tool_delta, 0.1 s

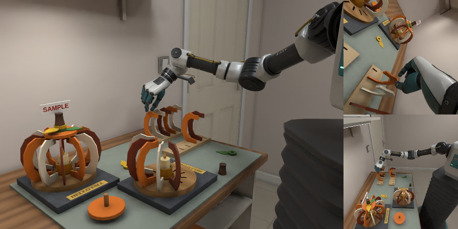R -89 262 1096, -32 93 17, -67 -9 -74, 6, tips 15 32 125, 15 62 126, 7 44 74, -10 40 66, -21 39 59. Base. Camera 422, 0 25 97, 100 -1 0

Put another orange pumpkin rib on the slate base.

R505499513500500500501t500500500i500500500m500500500r500500500l500500500 B500500500
